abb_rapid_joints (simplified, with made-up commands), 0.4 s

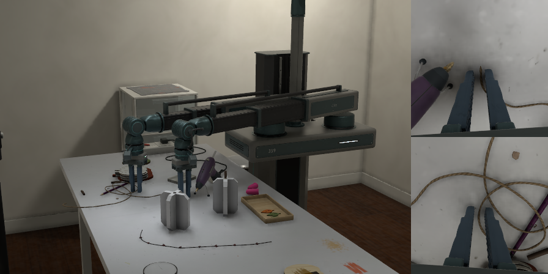R joints 80 105 104 0 -90 137, 159 -771 752, 0 0 -100, -59 -80 0, 16. L joints -74 230 195 0 -90 -98, 282 -624 753, 0 0 -100, 15 -99 0, 16. Torso joints 503. Camera 2071 -1219 1446, -91 34 -25, 35 93 -1
T_ROB_R: MoveAbsJ [79.7,104.6,104.0,0.0,-90.0,136.8], v10, fine, tool0;
T_ROB_R: g_MoveTo 15.6;
T_ROB_L: MoveAbsJ [-73.7,230.4,195.0,0.0,-89.9,-98.0], v10, fine, tool0;
T_ROB_L: g_MoveTo 15.8;
Set_torso [502.7];

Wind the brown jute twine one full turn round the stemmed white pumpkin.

T_ROB_R: MoveAbsJ [79.7,104.7,104.1,0.0,-90.0,136.8], v10, fine, tool0;
T_ROB_R: g_MoveTo 0.0;
T_ROB_L: MoveAbsJ [-73.7,230.4,195.0,0.0,-90.0,-98.0], v10, fine, tool0;
T_ROB_L: g_MoveTo 0.0;
